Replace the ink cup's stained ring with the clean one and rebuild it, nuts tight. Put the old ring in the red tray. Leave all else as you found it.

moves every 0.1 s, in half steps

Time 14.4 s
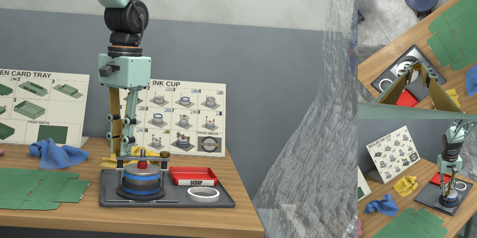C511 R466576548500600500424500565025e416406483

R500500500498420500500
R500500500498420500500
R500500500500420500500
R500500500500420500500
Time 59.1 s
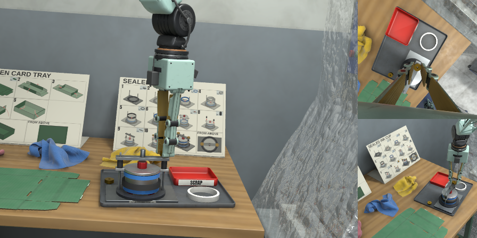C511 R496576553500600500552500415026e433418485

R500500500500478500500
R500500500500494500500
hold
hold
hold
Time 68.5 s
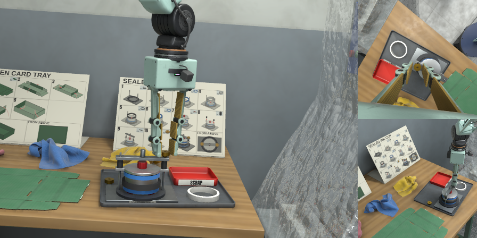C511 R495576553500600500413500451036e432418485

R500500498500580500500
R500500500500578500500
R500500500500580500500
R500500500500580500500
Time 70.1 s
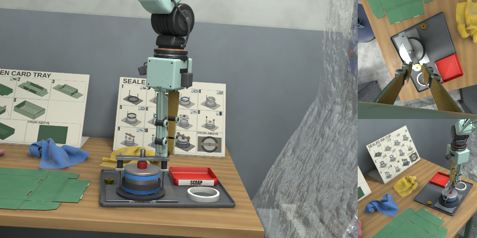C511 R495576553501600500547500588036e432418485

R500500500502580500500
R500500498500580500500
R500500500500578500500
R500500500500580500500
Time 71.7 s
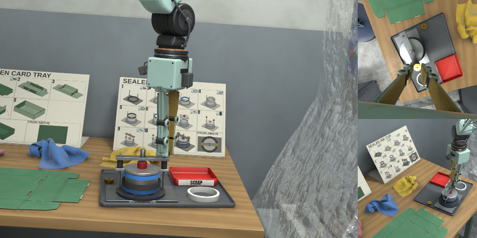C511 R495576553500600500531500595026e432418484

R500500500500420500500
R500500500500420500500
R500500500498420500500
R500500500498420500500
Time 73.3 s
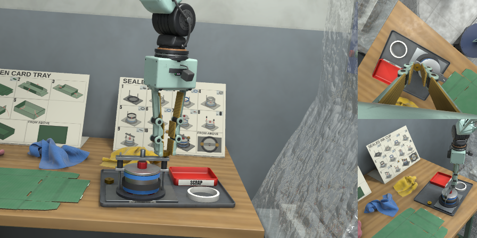C511 R495576553500600500417500444026e433418484

R500500500500420500500
R500500500500420500500
R500500500500420500500
R500500500500420498500
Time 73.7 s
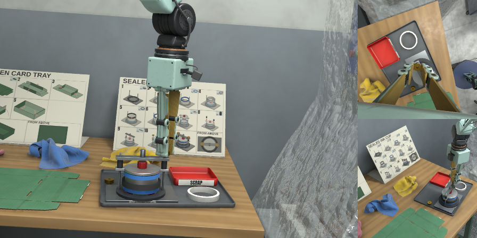C511 R495576553500600500466500406026e433418484

R500500500500420498500
R500500500500420500500
R500500500500420500500
R500500500500420500500
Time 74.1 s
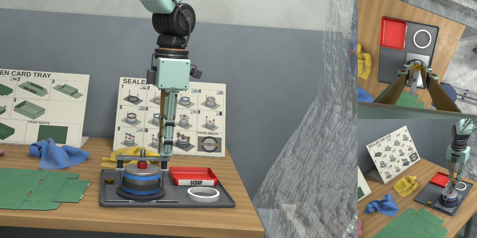C511 R495576553500600500519500402026e432418484

R500500500500422498510
R500500500500446500500
R500500500500478500500
hold
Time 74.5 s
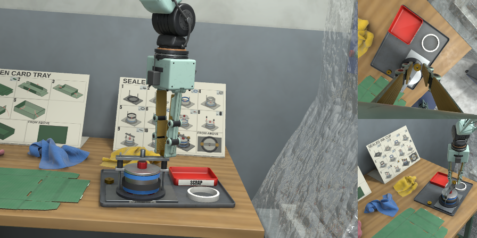C511 R495576553500600500557500418036e432418484

R500498500500500500500
hold
R500500500
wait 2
R500500500500534500500
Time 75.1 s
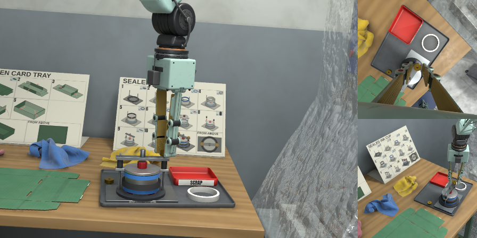C511 R495576553500600500556500417036e432418484

R500500500500570500500
R500500500500582500500
R500500500500580500500
R500500500500580500500
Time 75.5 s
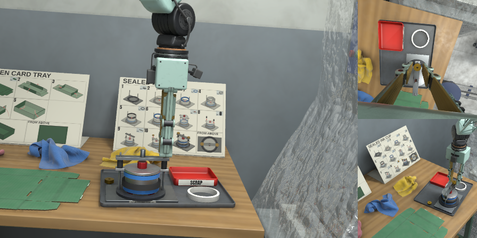C511 R495576553500600500510500401036e432418484

R500500500500580500500
R500500500500580500500
R500500500500580500500
R500502500500580500500
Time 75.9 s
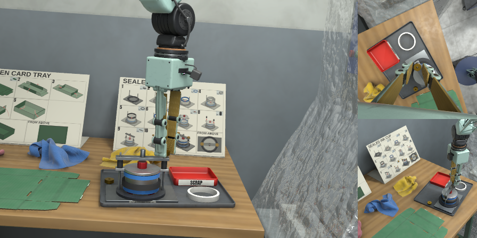C511 R496576553500600500444500417036e432418484

R500502500500580500500
R500500500500580500500
R500498500500578500500
R500500500500578500500
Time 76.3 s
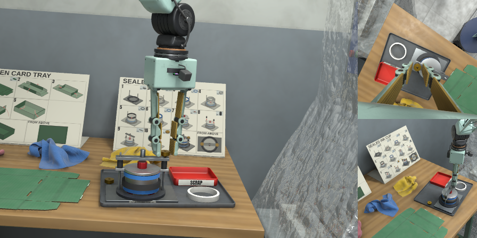C511 R495576553500600500409500458036e432418485

R500502500500580500500
R500500500500580500500
R500500500502580500500
R500500500502580500500
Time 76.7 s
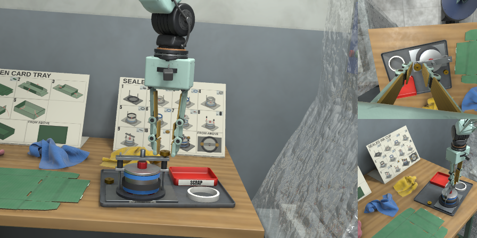C511 R495576553500600500404500526036e432418484

R500500500500580500500
R500500502500580500500
R500500502500580500500
R500500500500580500500
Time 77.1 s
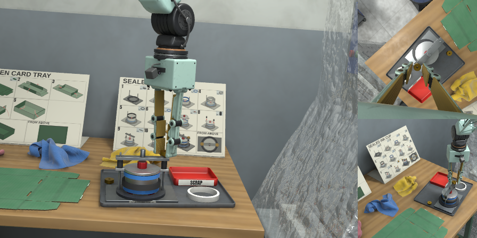C511 R495576553501600500431500572036e432418485

R500500500500580500500
R500500500500580500500
R500500500502580500500
R500500498502580500500
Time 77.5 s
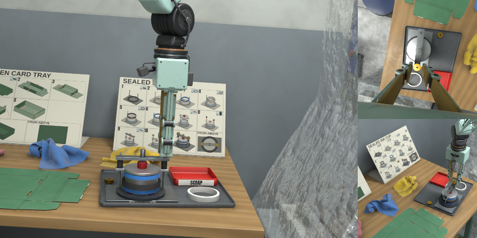C511 R495576553501600500486500599036e432418485

R500500498500580500500
R500500502500580502500
R500500502500580502500
R500500498500578500500
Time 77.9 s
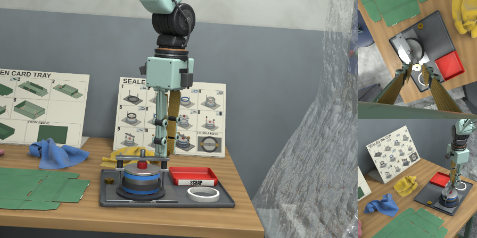C511 R496576553500600500553500585036e433419485

R498502500500580500500
R500500500500580500500
R500500500500580500500
R500500500500580500500
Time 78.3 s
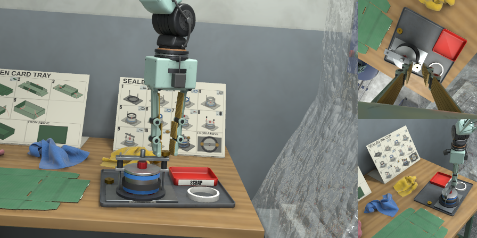C511 R496576553500600500589500545036e433418485

R500500500500566500484
R500500500500534500500
R500500500500494500500
R500500500500452500500
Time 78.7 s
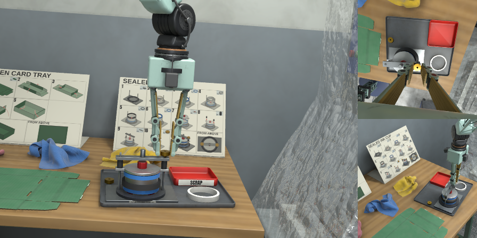C511 R495576553500600500599500512026e433419485

R500500500500426498500
R500500500500420500491
R500500500500420500500
R500500500500420500500
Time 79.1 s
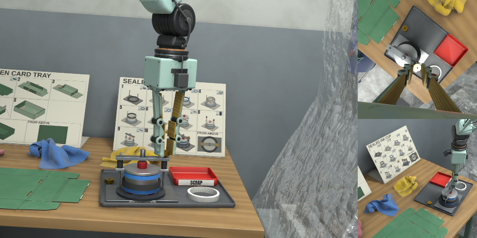C511 R495576553500600500576500565026e432418485

R500500500500418500500
R500500500500420500500
R500498500500420500500
R500498500500420500500
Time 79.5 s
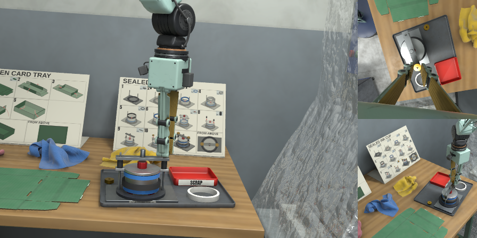C511 R495576553500600500524500597026e433418485

R500498500500418500500
R500498500500420498500
R500498500500420498500
R500498500500420500500
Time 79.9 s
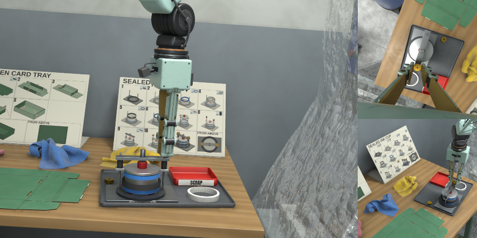C511 R495576553501600501462500593026e432418484

R500498500498420500500
R500498500500420500500
R500498500500420500500
R500498500500420500500
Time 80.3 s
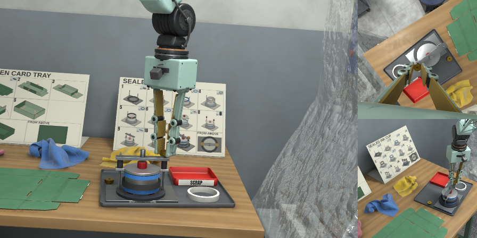C511 R495576553500600500415500553026e433418484

R500498500500420498500
R500498500500420498500
R500496500498418500500
R500496500498418500500
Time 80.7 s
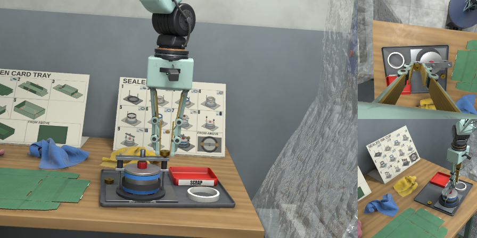C511 R495576553500600500400500494026e433418484

R500496500500420498500
R500496500502420500500
R500496500500420500500
R500496500500420498500
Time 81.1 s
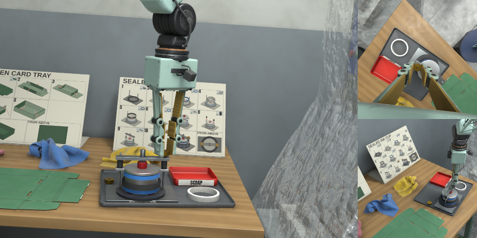C511 R496576553500600500423500437026e433418484

R500496500500420498500
R500500500500420500500
R500500500498420500500
R500500500498420500500
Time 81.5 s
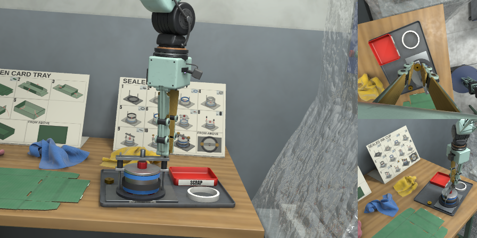C511 R496575553500600500474500403026e432418484

R500500500500420500500
R500500500500420500500
R500500500500420500500
R500500500500422500500
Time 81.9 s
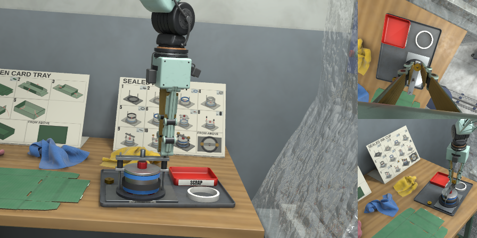C511 R495575553500600500535500406026e432418484

R500500500500448500500
R500498500500480500500
hold
hold
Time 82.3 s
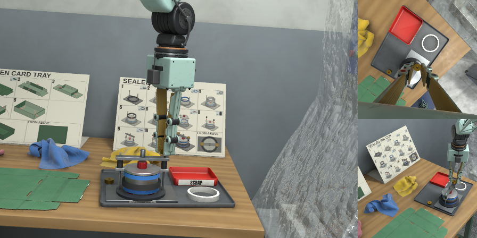C511 R496575553500600500557500418026e432418484

R500484500500504500500
R499470506500508500500
R501472533500516500500
R506490562500524500500
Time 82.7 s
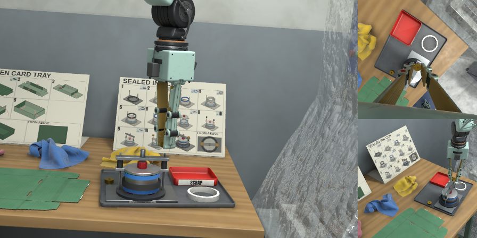C511 R495570555501600501551500414026e431417484

R509522582498528502500
R508550588500528500500
R506578580502526498500
R505590559505526497500
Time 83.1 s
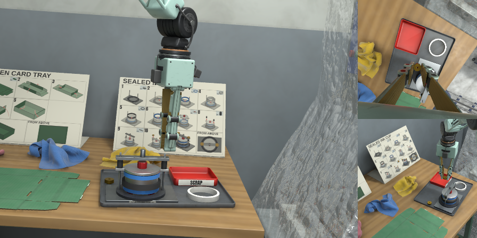C511 R497579573499600497532498405026e434433498

R504598537507526497500
R501598516507524497500
R501582504505518497500
R500560500504512499500
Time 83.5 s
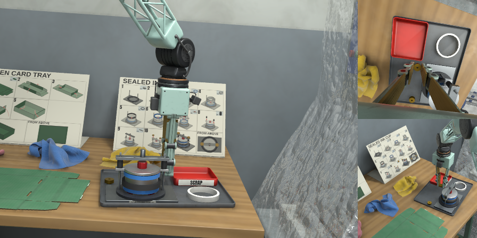C511 R497598578499600499516499401026e438445505

R500536500
R500522500
R500508500
hold
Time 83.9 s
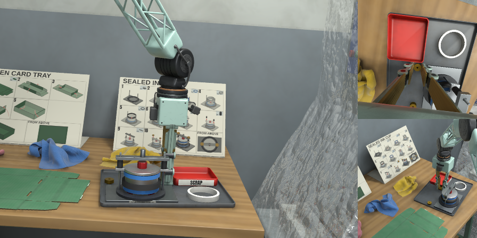C511 R498605578500600500513500401026e439448505

hold
R500502500500500500512
hold
hold
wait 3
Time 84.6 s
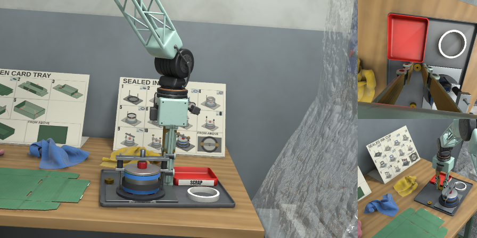C511 R498605578500600500513500401031e439448506

hold
hold
R500498500
R500486500
R500470500500506500490
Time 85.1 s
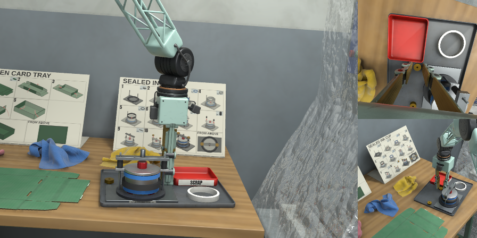C511 R498603578500600501512501401038e439447505

R498444500500524500500
R498424500498542500500
R500410500498554500500
R500404498500560502500
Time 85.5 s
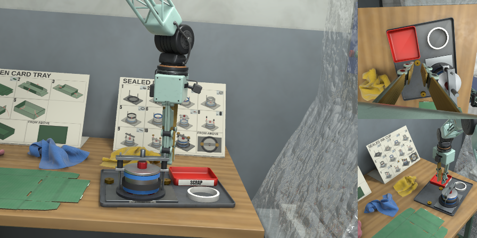C511 R497586578501600501479501402028e435438501

R495402491500564502500
R491408482500568502500
R477426464498572502500
R468448446498574502500
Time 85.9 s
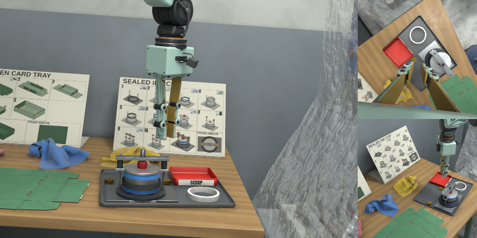C511 R494568572501600501432501427028e430425494

R456472430498570502500
R450492419498564502500
R452502419497558504500
R457504428497552504500
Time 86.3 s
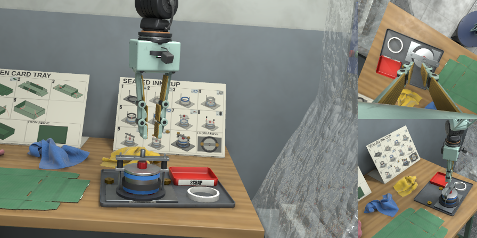C511 R485566557501600502407502463028e423411483

R471514451497540504500
R484520475497526504500
R497516493495512503500
hold
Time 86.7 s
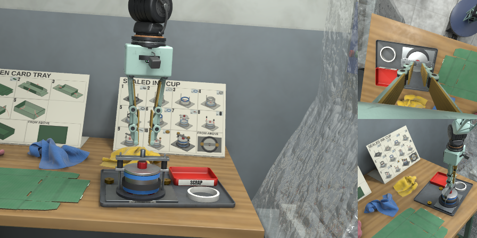C511 R481569550500600501401500484028e422408481

R500500500
R500500500500500500500
R500500500
hold
R500502500
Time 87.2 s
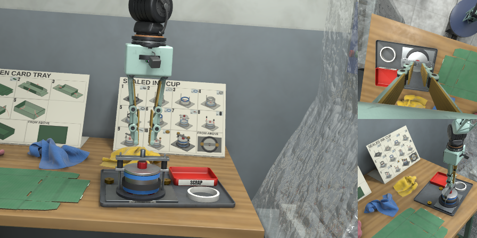C511 R481569550500600500401500484028e422408481

R500510500
R500520498498500500500
R500530498
R500532500
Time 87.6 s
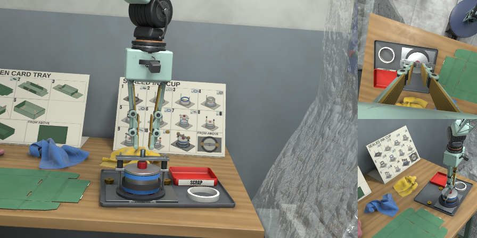C511 R481573550500600499401500484028e423410483

R500526500
R500516500
R500508500
hold
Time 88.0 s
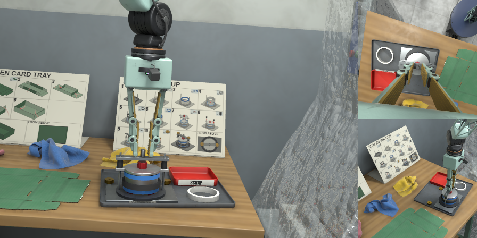C511 R481577550500600499401500484028e425412484

hold
R500500500500500500479
hold
hold
hold
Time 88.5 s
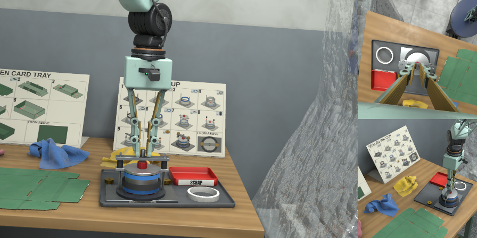C511 R481577550500600499401500484018e425412484

hold
hold
hold
hold
R500486500
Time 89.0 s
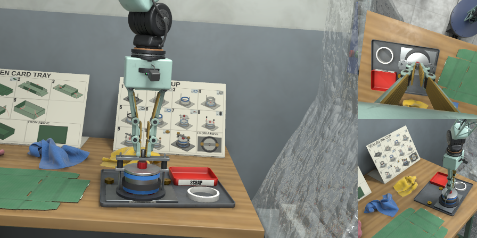C511 R481577550500600499401500484013e425412484

R500470500
R498450502
R498440510
R494444536
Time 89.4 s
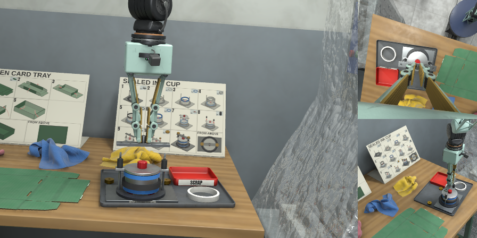C511 R480567551501600500401501484013e422408481

R490464563
R487504581
R486536587
R488552589
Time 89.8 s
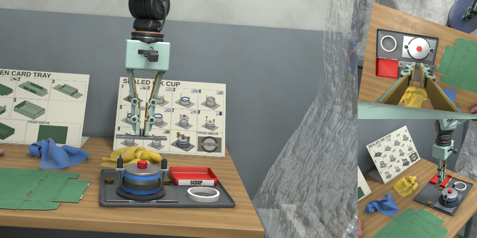C511 R478568569500600497401499484013e420415491

R486552587
R486552587
R486556585
R488564577
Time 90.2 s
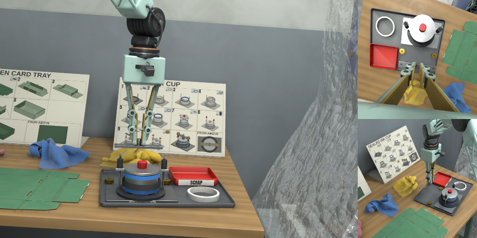C511 R475580588500600497401499484013e421430505

R490574565
R492582547
R495582530
R498568514
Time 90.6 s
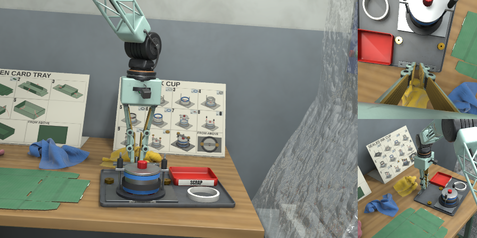C511 R473597597500600498401499484013e423444515

R499546504
R500528498
R502518498
hold
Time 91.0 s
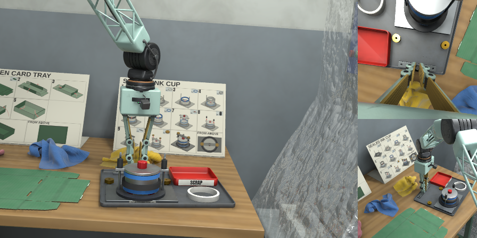C511 R473603597500600499401500484013e424448517

hold
R500504500500500500512
hold
hold
hold
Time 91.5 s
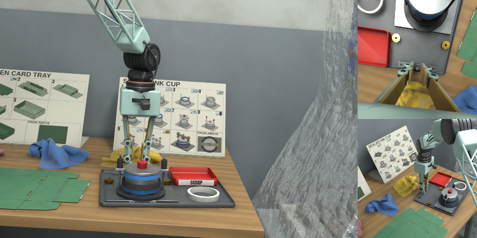C511 R473603597500600499401500484025e424448517

R500496500
R500484500
R501468496500500500505
R506444485
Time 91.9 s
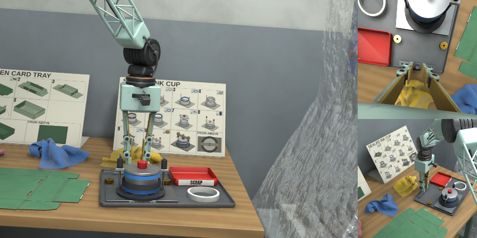C511 R473600597500600500401500484030e423446516

R517430468
R529436444
R539452423
R544460414
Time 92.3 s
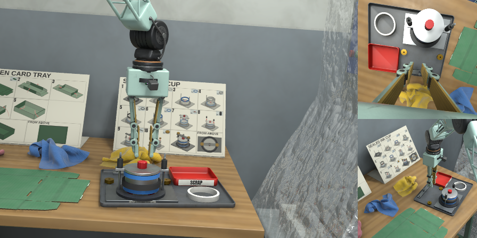C511 R480586583501600501401501484030e424433506

R544460412
R544462412
R544462412
R542464416
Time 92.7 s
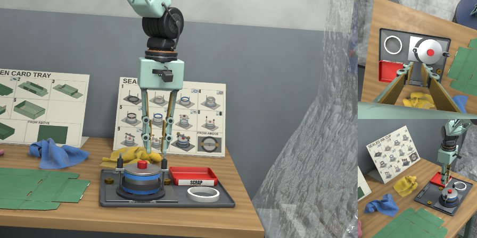C511 R489578566501600501401501484030e429422492

R539468423
R529476444
R518484464
R509494483
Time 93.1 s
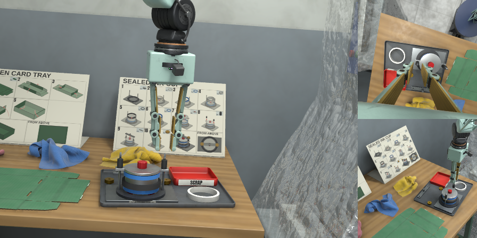C511 R495572553500600501401500484030e431416483

hold
hold
hold
R500512502
